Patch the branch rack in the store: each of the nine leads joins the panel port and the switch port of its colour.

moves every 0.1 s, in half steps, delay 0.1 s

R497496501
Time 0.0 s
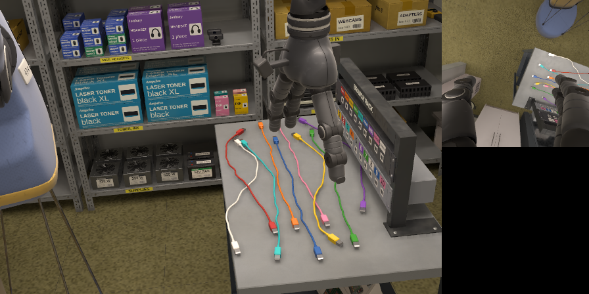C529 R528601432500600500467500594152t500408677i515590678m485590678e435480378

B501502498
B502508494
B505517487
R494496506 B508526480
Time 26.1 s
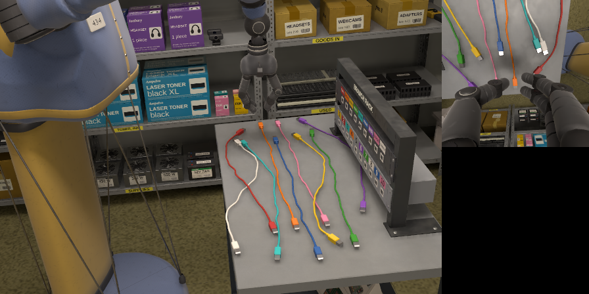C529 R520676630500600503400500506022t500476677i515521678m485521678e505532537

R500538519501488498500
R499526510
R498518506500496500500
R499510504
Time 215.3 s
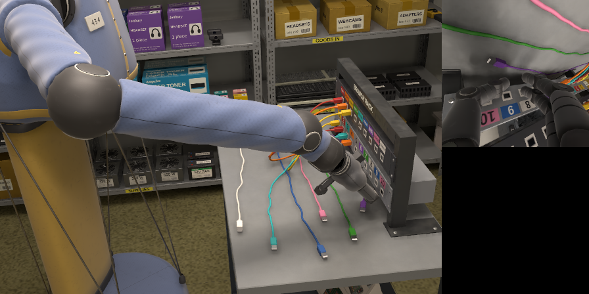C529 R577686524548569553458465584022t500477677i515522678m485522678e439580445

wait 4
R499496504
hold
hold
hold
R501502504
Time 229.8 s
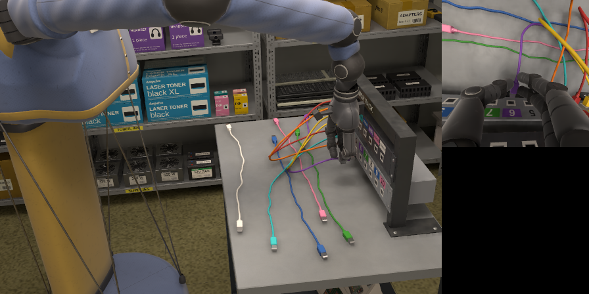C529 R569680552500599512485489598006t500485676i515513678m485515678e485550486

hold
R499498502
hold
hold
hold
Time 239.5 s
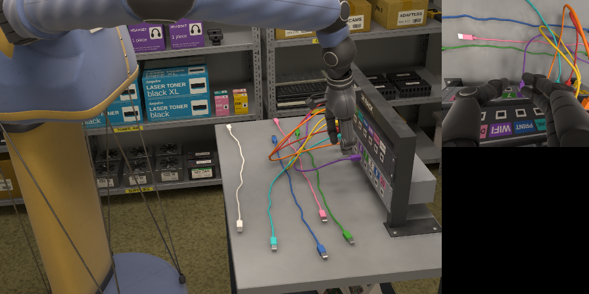C529 R566663541511598516496484599023t500477677i515522678m485522678e469543471

R486460409494552504500e460488468
R486462409494552504500e465486473
R485472406494552506500e470492477
R486486404494552506500e474504478
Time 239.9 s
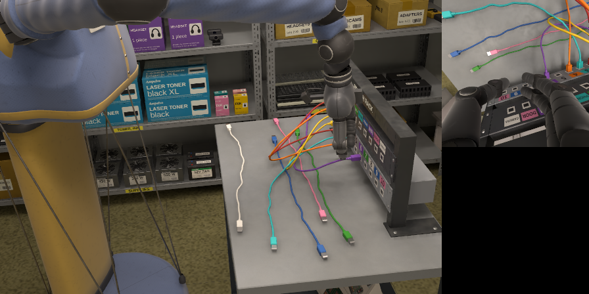C529 R563656521513599508532488594022t500477677i515522678m485522678e460540463

R487510407496552507500e481516481
R488538416496550507500e491530484
R491566434496550507500e505546491
R494582454496552507500e517554499
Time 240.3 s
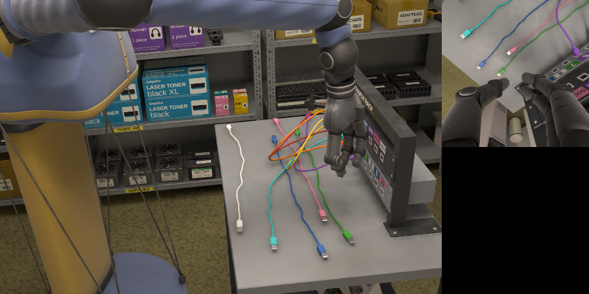C529 R560658501510599502565492576022t500477677i515522678m485522678e455542459

R495588471496552505500e525556506
R497584484498552506500e528558510
R498572493498548506500e528554511
R499558497499542504500e525544513
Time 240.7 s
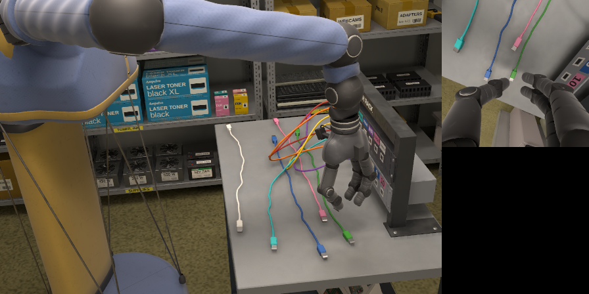C529 R559676493505600497589497546022t500477677i515522678m485522678e459553459

R498542499499532502500
R497528501499522502500
R499514502499512502500
R499506504
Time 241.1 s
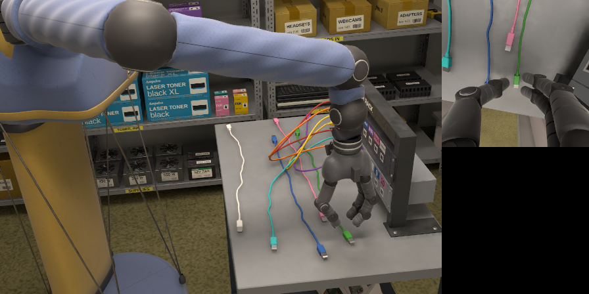C529 R559686492501600496597500525022t500477677i515522678m485522678e462560461

hold
hold
hold
R500504506
R501510509
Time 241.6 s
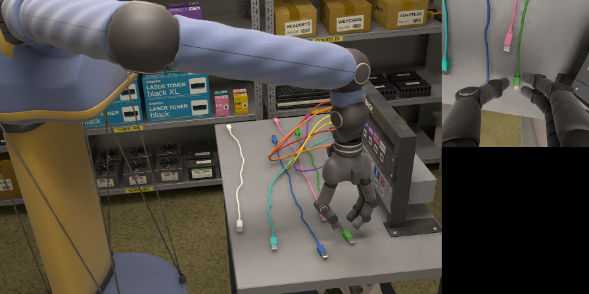C529 R559687492500600496598500521022t500477677i515522678m485522678e463561461

R503522509
R502526507501502498500
R499526504
R497518501
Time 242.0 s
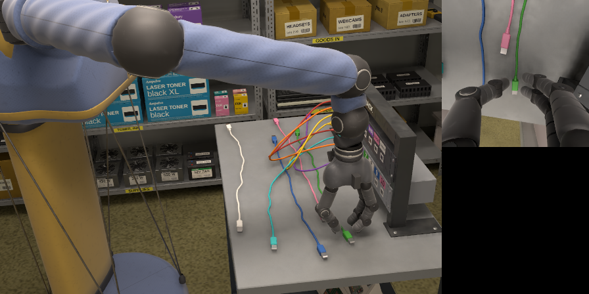C529 R560692493501600497598500521022t500477677i515522678m485522678e465564462

R499508502
R499502502
hold
hold
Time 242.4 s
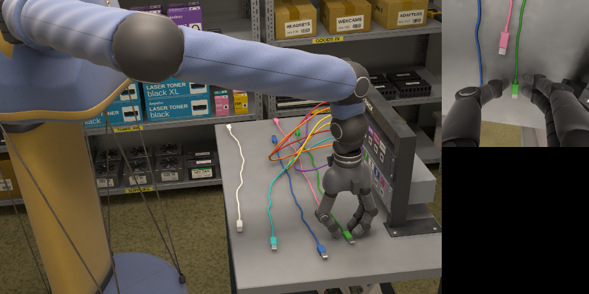C529 R560695493501600497598500521022t500477677i515522678m485522678e465565462

Rt500505500i500495500m500496500
R499504502
Rt500505500i500495500m500496500
Rt500505500i500495500m500496500
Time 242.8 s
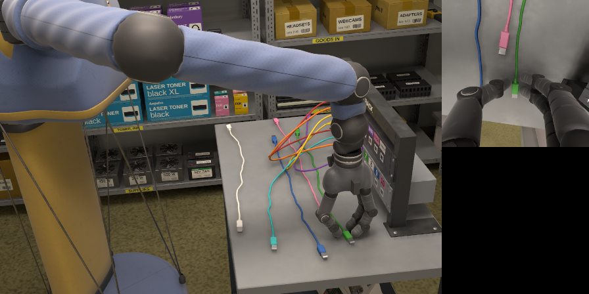C529 R560695493501600497598500521017t500479677i515518678m485519678e465565462

R499504504t500505500i500495500m500496500
Rt500506500m500496500
Rt500503499i500499500m500499500
Rt500507497i500496498m500496498
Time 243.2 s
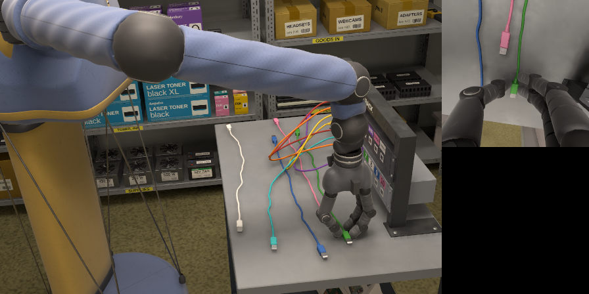C529 R559694493500600497598500521010t500482677i515513678m485515678e465565462

Rt500513495i500492497m500491497
Rt500514495i500491497m500490497
hold
Ri500492497
